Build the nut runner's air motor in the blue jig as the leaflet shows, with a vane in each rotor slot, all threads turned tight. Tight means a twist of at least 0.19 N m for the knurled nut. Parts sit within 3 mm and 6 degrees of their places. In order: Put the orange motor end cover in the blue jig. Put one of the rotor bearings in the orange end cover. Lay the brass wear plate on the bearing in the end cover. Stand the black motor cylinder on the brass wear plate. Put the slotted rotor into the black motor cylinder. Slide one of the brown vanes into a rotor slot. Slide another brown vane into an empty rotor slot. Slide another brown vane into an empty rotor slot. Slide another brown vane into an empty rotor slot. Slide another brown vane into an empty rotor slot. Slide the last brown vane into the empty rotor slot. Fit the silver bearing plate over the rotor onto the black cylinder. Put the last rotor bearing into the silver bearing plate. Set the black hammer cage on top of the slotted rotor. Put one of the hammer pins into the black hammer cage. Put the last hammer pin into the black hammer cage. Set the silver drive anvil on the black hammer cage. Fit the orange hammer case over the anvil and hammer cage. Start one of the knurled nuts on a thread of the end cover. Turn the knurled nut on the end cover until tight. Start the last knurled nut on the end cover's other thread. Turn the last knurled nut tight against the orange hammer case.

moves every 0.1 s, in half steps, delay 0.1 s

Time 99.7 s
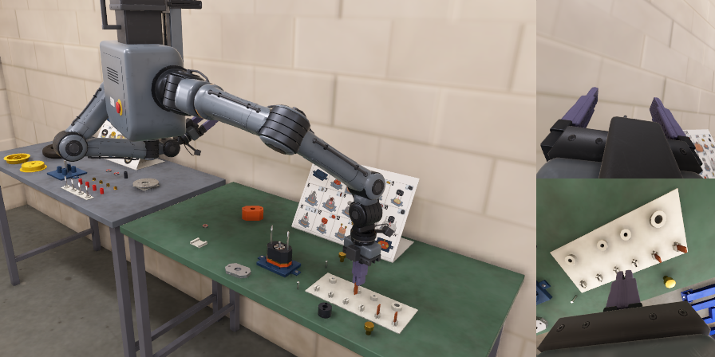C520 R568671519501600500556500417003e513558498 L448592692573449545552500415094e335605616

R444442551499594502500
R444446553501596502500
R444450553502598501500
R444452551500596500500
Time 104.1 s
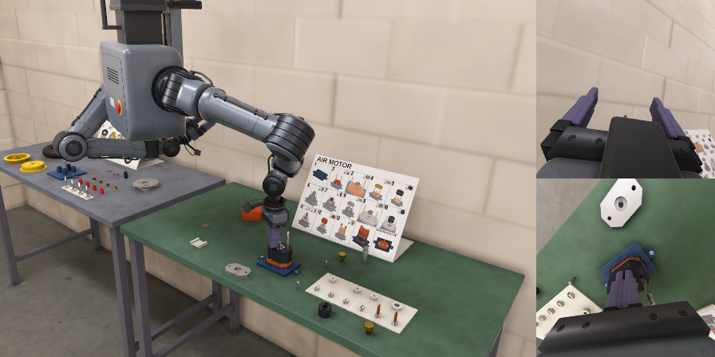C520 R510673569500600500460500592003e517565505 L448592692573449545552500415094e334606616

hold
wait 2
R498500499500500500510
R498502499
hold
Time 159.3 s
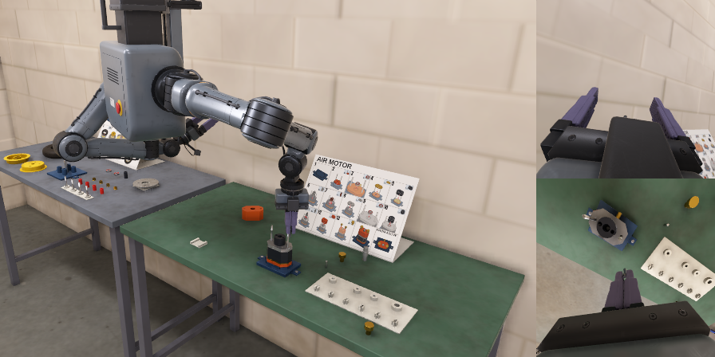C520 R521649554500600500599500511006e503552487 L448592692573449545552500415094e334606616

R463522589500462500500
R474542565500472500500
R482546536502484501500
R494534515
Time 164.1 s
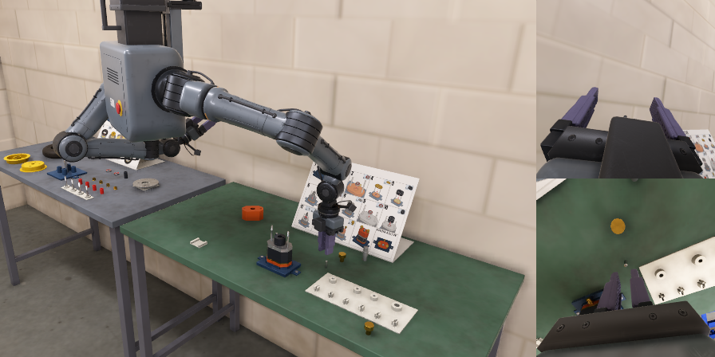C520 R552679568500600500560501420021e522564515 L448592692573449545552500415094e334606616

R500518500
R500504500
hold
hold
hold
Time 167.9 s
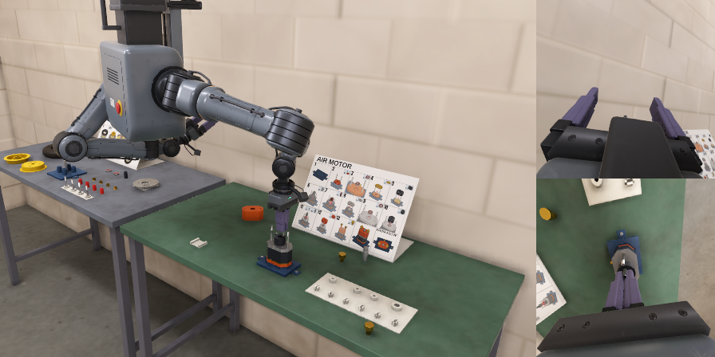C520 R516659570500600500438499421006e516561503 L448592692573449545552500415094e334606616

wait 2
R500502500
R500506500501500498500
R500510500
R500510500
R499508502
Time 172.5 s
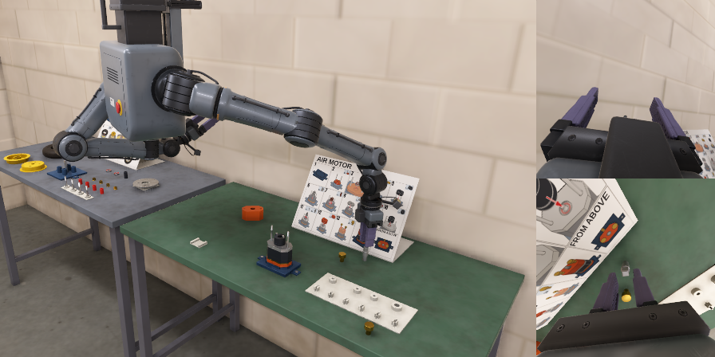C520 R588676582500600501527501404029e528571556 L448592692573449545552500415094e334605616

hold
hold
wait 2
R498514501500510500500
R499526502499520502500
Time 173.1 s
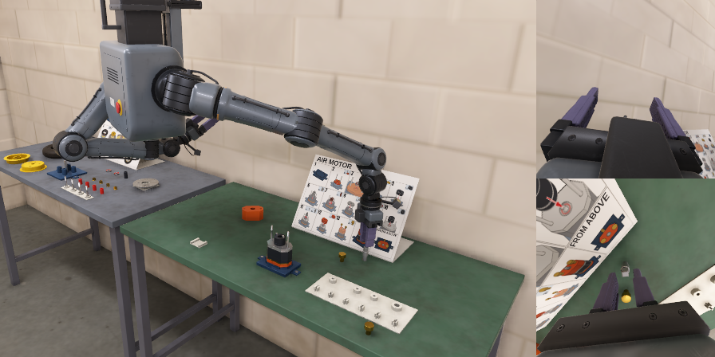C520 R588676582501600500527500404029e528571555 L448592692573449545552500415094e334605616

R499530504501514502500
R499524504500506500472
R501514498
R501508498
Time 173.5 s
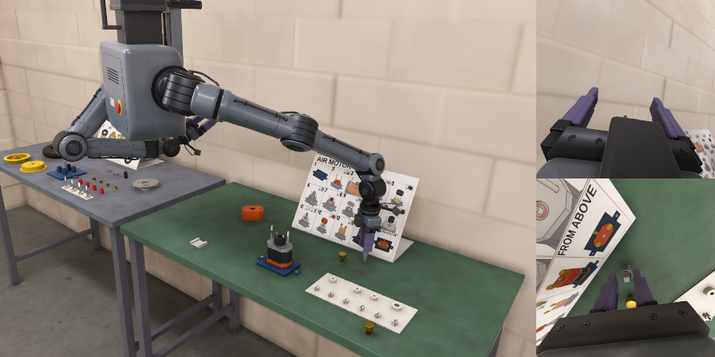C520 R588682583500600500517500401029e526577562 L448592692573449545552500415094e334605616

hold
hold
hold
R492484498502498501500
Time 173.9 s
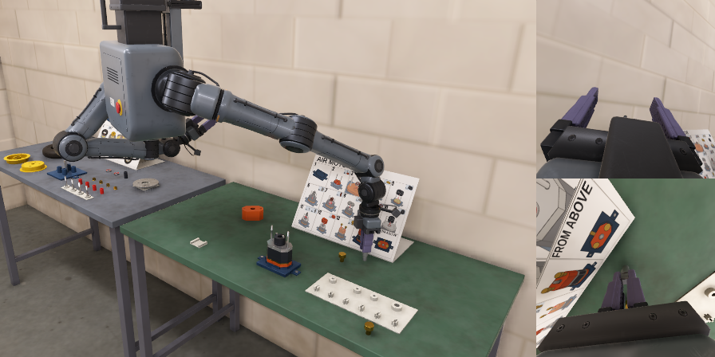C520 R588683582500600500517500401012e525578563 L448592692573449545552500415094e334605616

R482466497502494501500
R467450493500490500500
R446446493500484500500
R427442492500480500500
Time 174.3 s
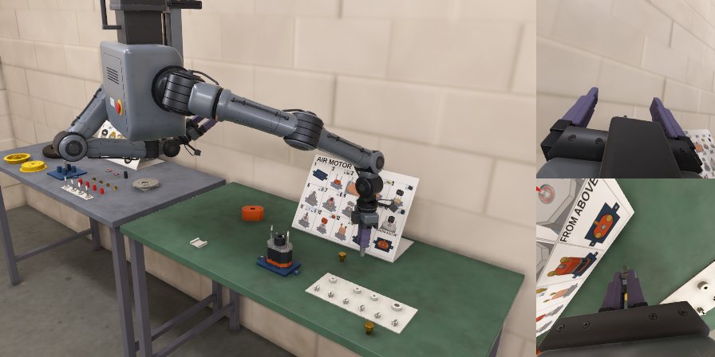C520 R584677582500600500521500402012e529571548 L448592692573449545552500415094e334605616

R411436490499476502500
R402432487499472502500
R398436486501472502500
R396440488501472502500
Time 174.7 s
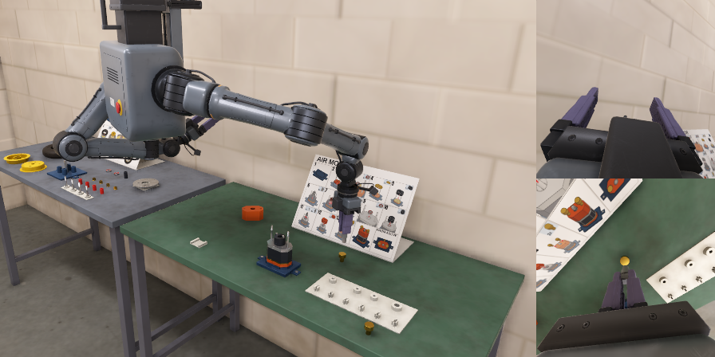C520 R566662579501600500538500408012e527561525 L448592692573449545552500415094e334605616

R394442487499470502500e475466439
R391446488499468502500
R389454488499468502500
R390466486499470502500
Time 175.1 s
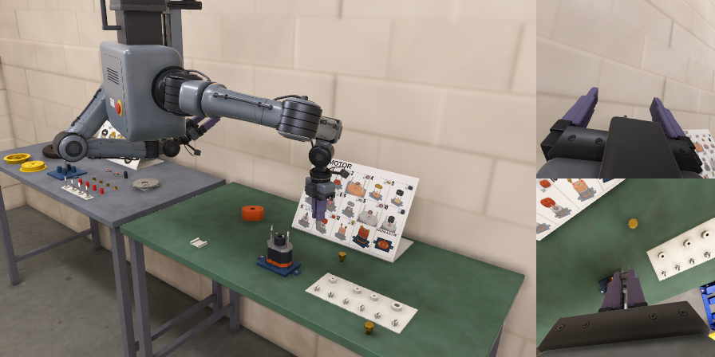C520 R543649575501600501558500419012e521555510 L448592692573449545552500415094e334606616

R394478487499472504500
R410500489499474504500
R432526491499480502500
R458536495499488502500
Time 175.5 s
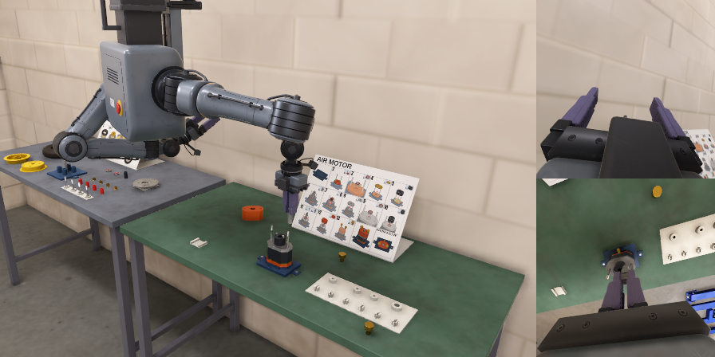C520 R520645572501600500575500433012e517554502 L448592692573449545552500415094e334606616

R480532497
R494520500
R498510499
hold
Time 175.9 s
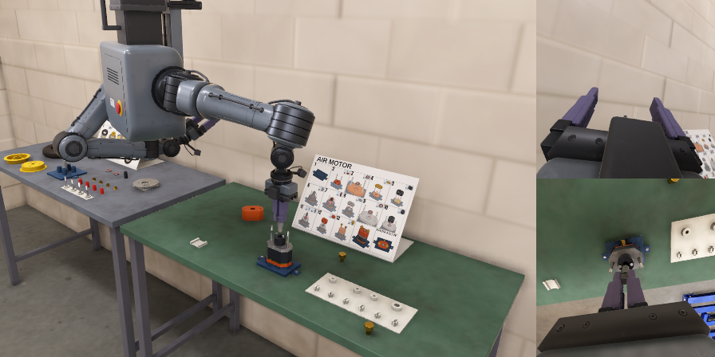C520 R514651571500600500578500437012e516557503 L448592692573449545552500415094e334606616

hold
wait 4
R502504501501498498500
R502508501
R500510500
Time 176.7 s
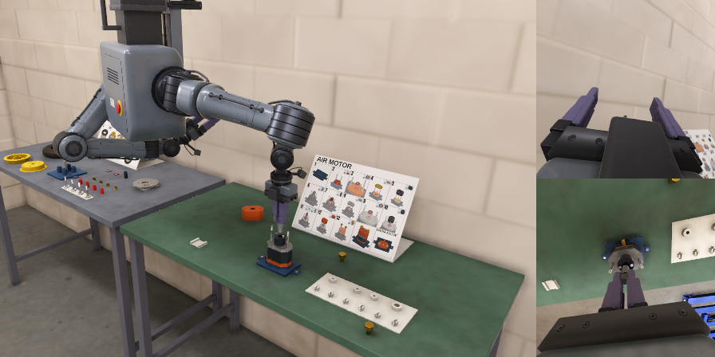C520 R515652571500600500578500438012e516557503 L448592692573449545552500415094e334606616

R500510500
R500512500
R500512500
R500510500
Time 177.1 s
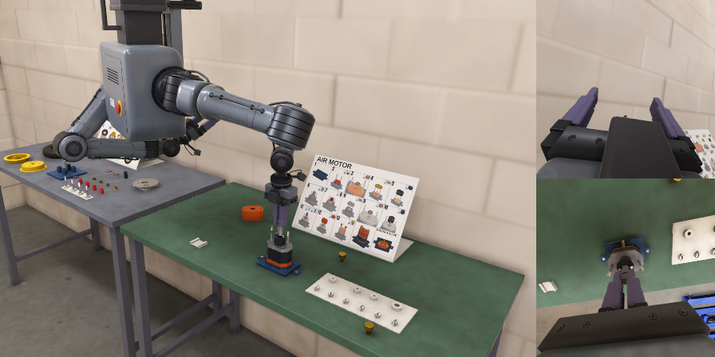C520 R515655571500600500578500438012e516558503 L448592692573449545552500415094e334606616

R500508500
R500510500
R500510500
R500510500
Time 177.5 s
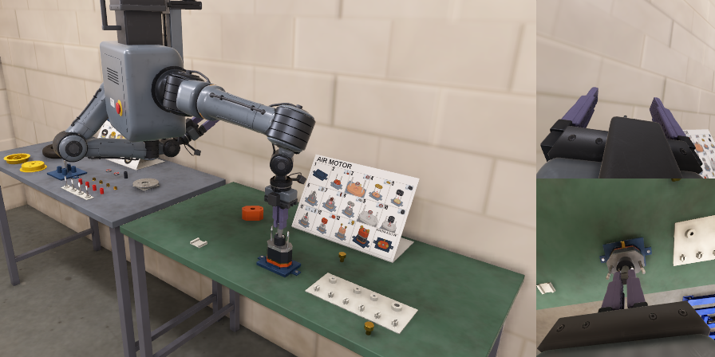C520 R515657571500600500578500438012e517559503 L448592692573449545552500415094e334606616

R500510500
R500510500
R500510500
hold
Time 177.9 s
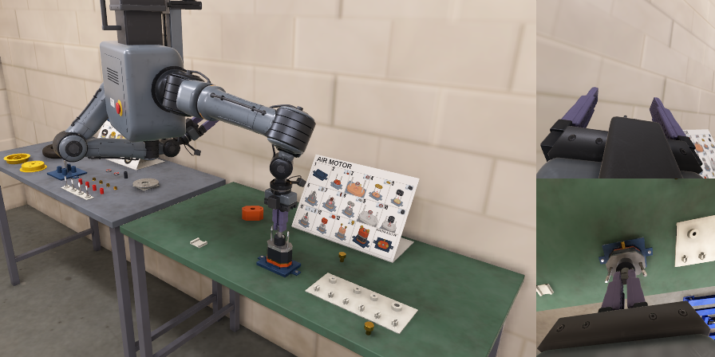C520 R515659571500600500578500438012e517560504 L448592692573449545552500415094e334606616

hold
R502500501500500500510
R500500500500500500508
R500498500
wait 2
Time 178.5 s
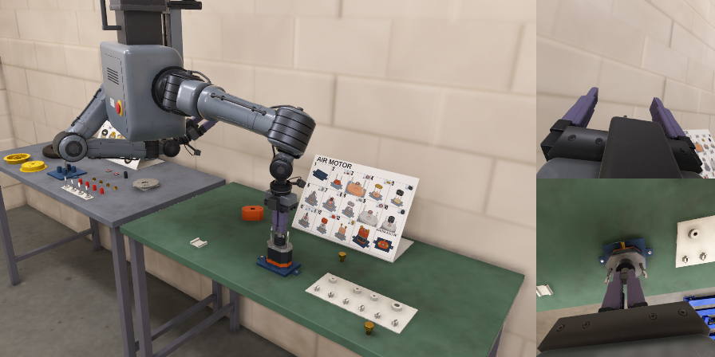C520 R515660571500600500578500438012e517560504 L448592692573449545552500415094e334606616

hold
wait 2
R499480502e503486505
R498460508500502500540
R494460528500506500540
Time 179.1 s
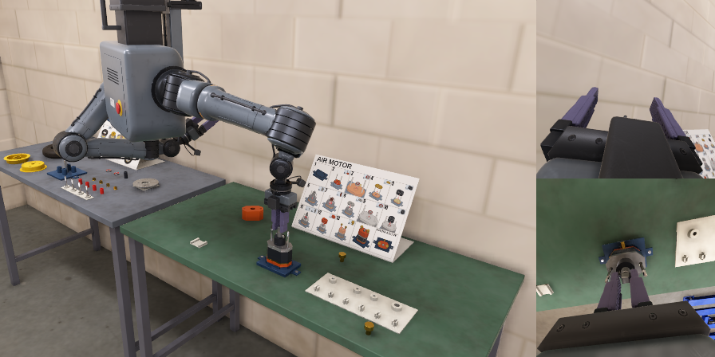C520 R514658571500600500578500438020e517559504 L448592692573449545552500415094e334606616

R487474553500512500540
R481486584500518500540e549502586
R474496607500524500540e561488625
R472506617500528500540e556486642
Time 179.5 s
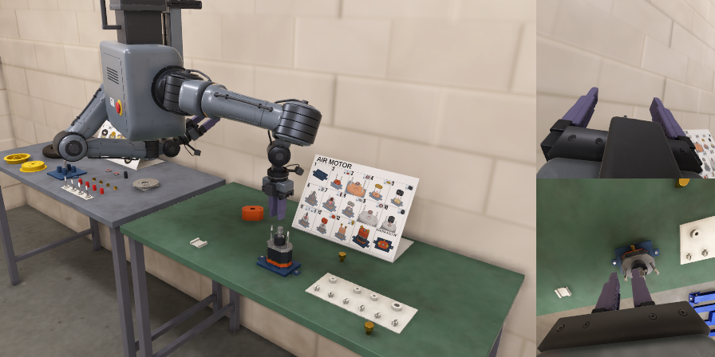C520 R512652579501600501574500433024e523558515 L448592692573449545552500415094e335605616

R472512617500528500526e538494646
R471518619499528502500e524498644
R471522619500528500500e510510638
R472526617500528500500e496524626
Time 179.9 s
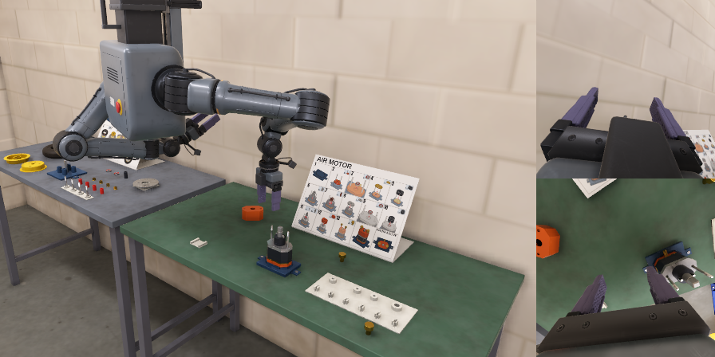C520 R505654608500600500556500417072e531556547 L448592692573449545553500415094e335605616

R470530616502526501500
R472534615502526501500
R472538615500526500500
R473544613501526498500
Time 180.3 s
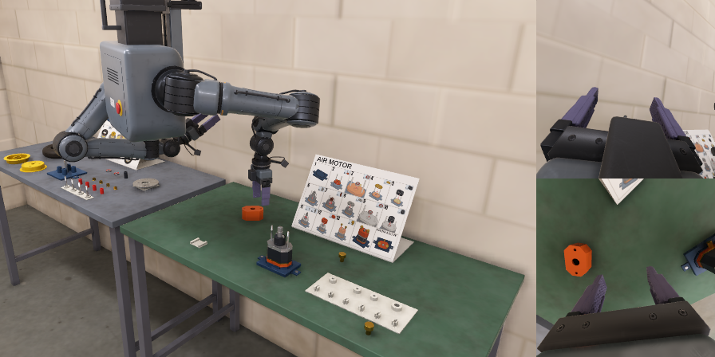C520 R497661634500600500538500407072e527562574 L448592692573449545553500415094e335606616

R475550605501524498500
R480556588502520501500
R485556570502516501500
R493546542501510498500
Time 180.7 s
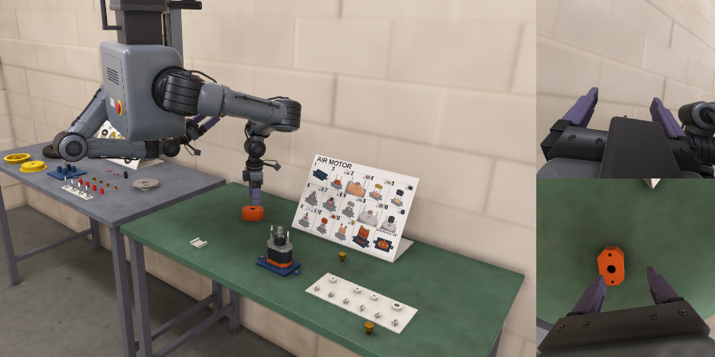C520 R491672657500600500520500402072e515572595 L448592692573449545553500415094e335606616

R497532518501504498500
R501516504
hold
hold
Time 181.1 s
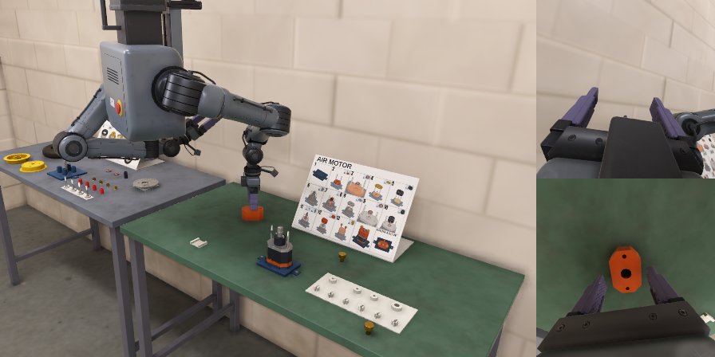C520 R489679663500600500515500401072e509577601 L448592692573449545552500415094e334606616

hold
hold
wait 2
R501518498502512501500
R501536498502520501500
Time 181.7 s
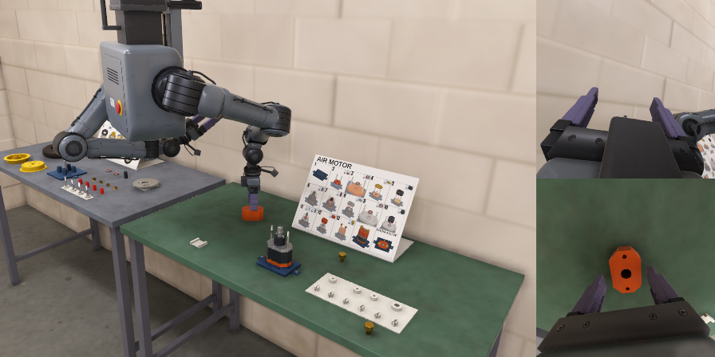C520 R490680663501600500514500401072e509577601 L448592692573449545552500415094e334606616

R501540498500514500500
R500534500500504500460
R502520501500500500460
R500510500500500500460
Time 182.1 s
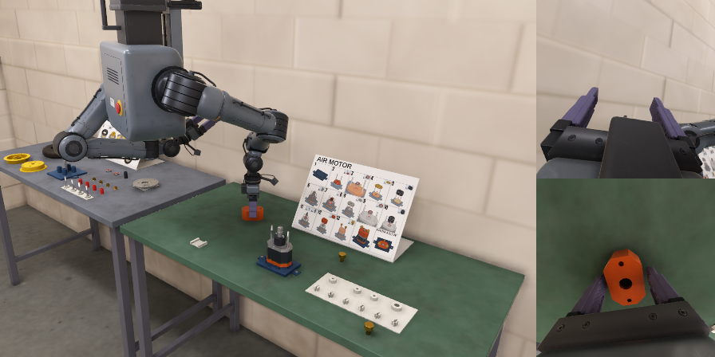C520 R490688662500600500506500400072e507582600 L448592692573449545552500415094e334606616

hold
R500500500500500500460
R500498500500500500460
R500500500500500500490
R502498501500500500490
R502498501500500500490
hold
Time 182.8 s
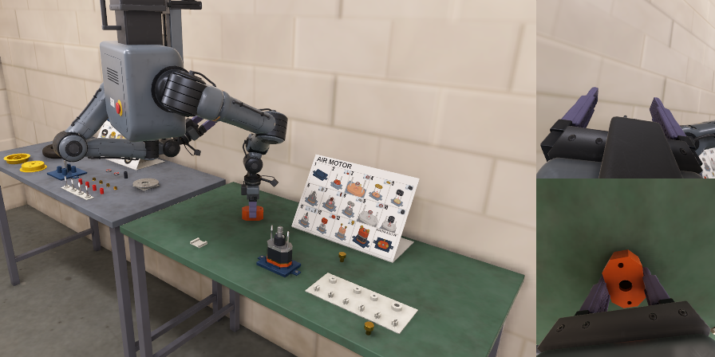C520 R490688662500600500506500400055e506582601 L448592692573449545552500415094e334606616

hold
R500498500
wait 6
R502474499
R502450492500502500500e524468488
R509426475500506500500
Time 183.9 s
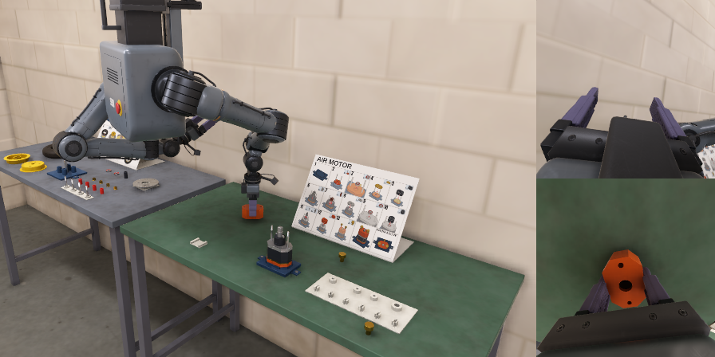C520 R490685662500600501506500400055e507581600 L448592692573449545552500415094e334606616

R511412453500512500500
R517412430500516500500e559448431
R523422411499520502500e556440424
R524434399499522502500e552428417
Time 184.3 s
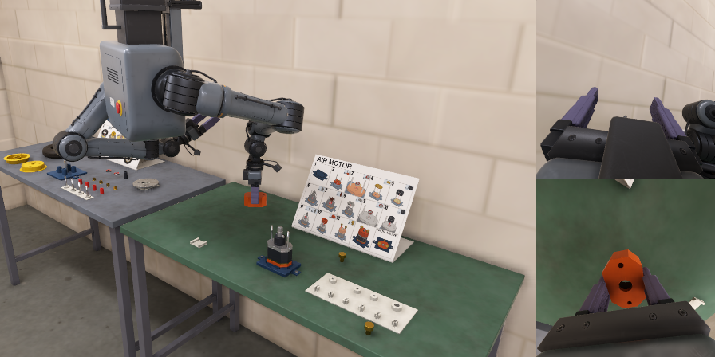C520 R493667650501600501496501400055e518571590 L448592692573449545552500415094e334606616

R526444391498524501500e545434407
R525452387498526501500e533458397
R526458385500526500500e526462383
R528464383500526500500e515452386
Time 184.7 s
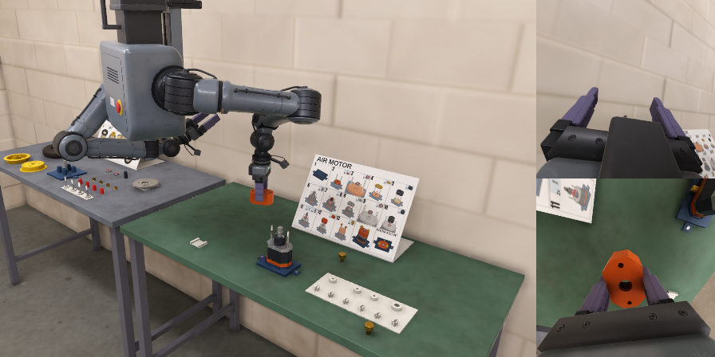C520 R499655626500600501477501403055e529558569 L448592692573449545552500415094e334605616

R529470381498526501500e505454383
R528474383499528502500e495466370
R525480380499528502500
R527484379500526500500
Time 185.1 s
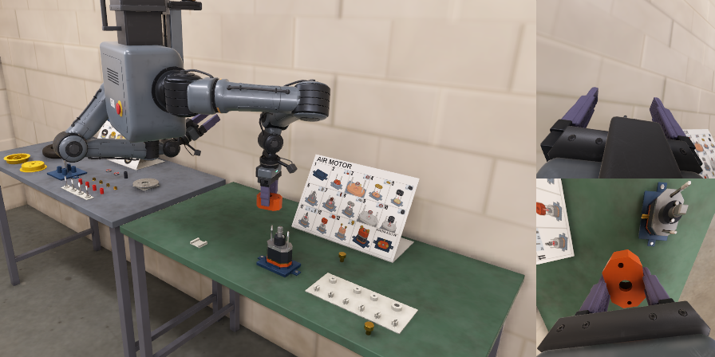C520 R506649600500600501457501410055e531550542 L448592692573449545552500415094e334606616

R528492383498526499500
R524500399498524499500
R519508418500518500500e452500410
R513514446500512500500e466504445
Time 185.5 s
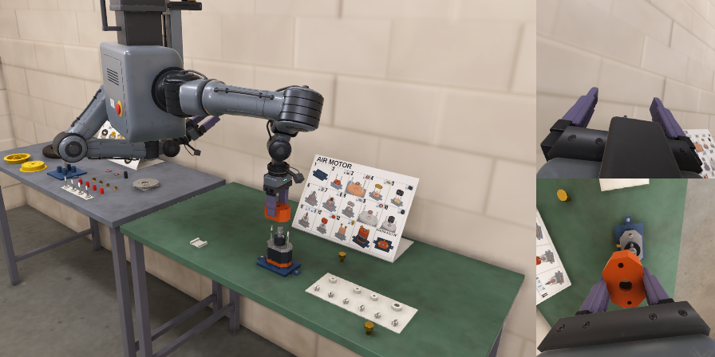C520 R513648577500600501441501419055e523549512 L448592692573449545552500415094e334606616

R509514469500508500500e481510472 Le499498502
R505508489
R501502496
hold
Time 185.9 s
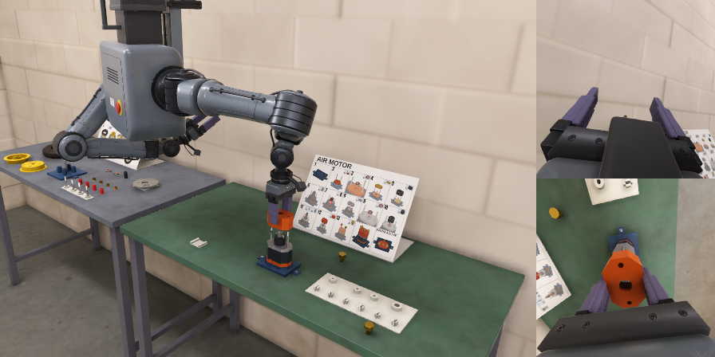C520 R514650571500600501437501422055e518550504 L448592692573449545552500415094e334606616

hold
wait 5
R501498502
hold
hold
